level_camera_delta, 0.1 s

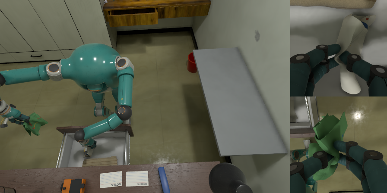R -759 871 388, 0 100 1, -100 0 -4, 0, tips 0 -13 144, 12 0 145, -12 1 145. L -443 1172 321, -5 100 1, -100 -5 -5, 0, tips 0 9 145, 12 -5 145, -12 -4 146. Base. Camera 1840, -4 85 53, 100 5 0

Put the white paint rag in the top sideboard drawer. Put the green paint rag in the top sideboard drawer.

R500500500t500517491i500487493m500486492 L510503500500500502500t500480489i500512493m500516492 B500500500
